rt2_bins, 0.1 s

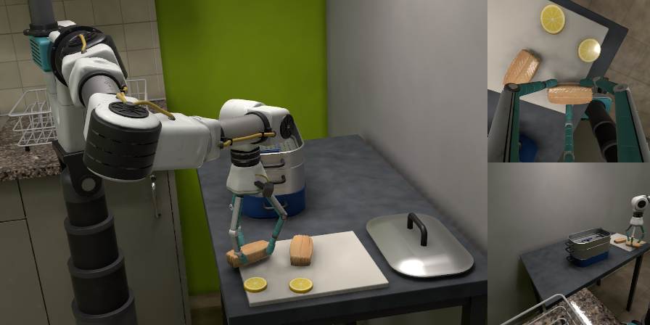R 253 -397 881, 0 0 -100, -88 47 0, 58, tips 0 -34 199, 29 16 199, -34 20 199. Base. Camera -255 -1407 1527, 41 83 -37, 88 -47 -7

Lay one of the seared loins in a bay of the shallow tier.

0 134 135 142 127 127 135 193 128 128 128 128 128 128 128 128 128 128 128 128
